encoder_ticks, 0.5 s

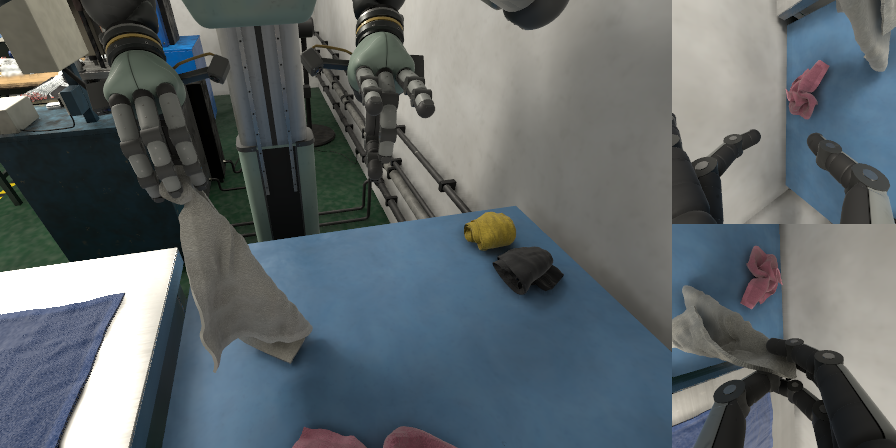R joints 60 41 -62 129 -84 -56 151, 555 -115 1184, 72 19 -67, 68 4 74, 0, tips 0 -2 143, 23 -8 141, 0 14 149, -23 -10 141. L joints 56 43 -56 130 -84 -55 147, 556 115 1187, 72 -17 -67, -67 7 -74, 49, tips 0 34 145, 23 -103 129, 0 -32 146, -23 -102 129. Torso joints 936. Base. Camera 904 -1 1378, -77 14 -62, 19 98 -2
2734,2515,1343,3519,1097,1414,3771,0,0,-2,143,23,-8,141,0,14,149,-23,-10,141,2686,2540,1406,3528,1098,1419,3717,49,0,34,145,23,-103,129,0,-32,146,-23,-102,129,936,0,0,2048

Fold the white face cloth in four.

2730,2523,1347,3522,1109,1417,3758,0,0,16,131,23,-9,141,0,-8,140,-23,-11,140,2691,2532,1401,3526,1085,1416,3730,48,0,34,145,23,-103,129,0,-33,146,-23,-102,129,936,0,-6,2050
